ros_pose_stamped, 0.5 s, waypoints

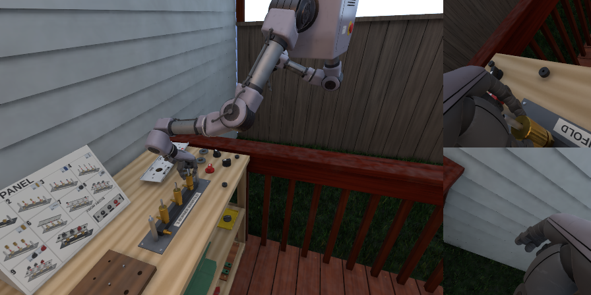R 399 -330 286, 0 0 -100, 100 0 0, 96, tips 15 -12 123, 26 105 124, 5 106 125, -16 106 122, -40 102 103. L 342 439 101, 2 0 -100, 23 97 0, 14, tips 15 -26 124, 22 -65 126, 5 -45 62, -12 -43 56, -28 -40 51. Base. Camera -270 991 686, 53 -69 -49, -81 -59 -4
right_pose: {position: {x: 0.3993, y: -0.3297, z: 0.2855}, orientation: {x: -0.706, y: -0.708, z: 0.002, w: 0.001}}
right_gripper: {position: 0.0960}
right_thumb: {thumb_x: 0.0150, thumb_y: -0.0121, thumb_z: 0.1231}
right_index: {index_x: 0.0259, index_y: 0.1054, index_z: 0.1244}
right_middle: {middle_x: 0.0050, middle_y: 0.1063, middle_z: 0.1253}
right_ring: {ring_x: -0.0161, ring_y: 0.1062, ring_z: 0.1217}
right_little: {little_x: -0.0397, little_y: 0.1020, little_z: 0.1032}
left_pose: {position: {x: 0.3420, y: 0.4389, z: 0.1006}, orientation: {x: 0.115, y: 0.993, z: -0.001, w: 0.008}}
left_gripper: {position: 0.0141}
left_thumb: {thumb_x: 0.0152, thumb_y: -0.0260, thumb_z: 0.1240}
left_index: {index_x: 0.0220, index_y: -0.0649, index_z: 0.1256}
left_middle: {middle_x: 0.0050, middle_y: -0.0453, middle_z: 0.0623}
left_ring: {ring_x: -0.0118, ring_y: -0.0429, ring_z: 0.0555}
left_little: {little_x: -0.0277, little_y: -0.0399, little_z: 0.0509}
base: {forward: 0.0000, left: 0.0000, turn_left: 0.000}

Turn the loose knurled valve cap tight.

right_pose: {position: {x: 0.3992, y: -0.3302, z: 0.2861}, orientation: {x: -0.705, y: -0.709, z: 0.003, w: 0.002}}
right_thumb: {thumb_x: 0.0150, thumb_y: -0.0120, thumb_z: 0.1231}
left_pose: {position: {x: 0.3415, y: 0.4361, z: 0.1026}, orientation: {x: 0.387, y: 0.922, z: -0.002, w: 0.001}}
left_gripper: {position: 0.0000}
left_thumb: {thumb_x: 0.0160, thumb_y: -0.0367, thumb_z: 0.1218}
left_index: {index_x: 0.0212, index_y: -0.0543, index_z: 0.1225}
left_middle: {middle_x: 0.0050, middle_y: -0.0445, middle_z: 0.0628}
left_ring: {ring_x: -0.0117, ring_y: -0.0429, ring_z: 0.0555}
left_little: {little_x: -0.0275, little_y: -0.0400, little_z: 0.0508}
base: {forward: 0.0000, left: 0.0011, turn_left: 0.000}
